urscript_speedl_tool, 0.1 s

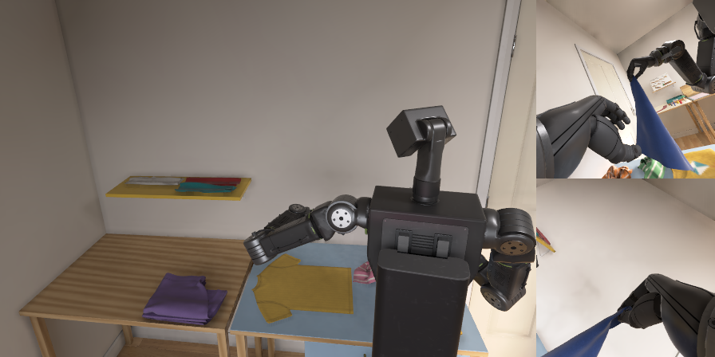R 474 620 1309, -6 65 76, -18 -75 63, 0, tips 10 36 104, 15 42 105, 3 41 106, -11 38 102, -24 40 92. L 270 734 1339, 70 69 -20, -71 67 -22, 34, tips 13 -16 105, 18 -63 105, 3 -63 105, -10 -63 102, -23 -64 92. Base. Camera 1906, -2 36 93, 100 5 0

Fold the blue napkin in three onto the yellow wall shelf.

speedl(in_tool([0.000, 0.000, 0.000, 0.00, 0.00, 0.00]), a=5) # right
rq_move(255) # right
set_thumb([0.000, 0.000, 0.000]) # right
set_index([0.000, 0.000, 0.000]) # right
set_middle([0.000, 0.000, 0.000]) # right
set_ring([0.000, 0.000, 0.000]) # right
set_little([0.000, 0.000, 0.000]) # right
speedl(in_tool([0.001, 0.033, -0.052, 0.11, 0.10, -0.42]), a=5) # left
rq_move(146) # left
set_thumb([0.000, 0.000, 0.000]) # left
set_index([0.000, 0.000, 0.000]) # left
set_middle([0.000, 0.000, 0.000]) # left
set_ring([0.000, 0.000, 0.000]) # left
set_little([0.000, 0.000, 0.000]) # left
set_base([0.000, 0.000, 0.00])
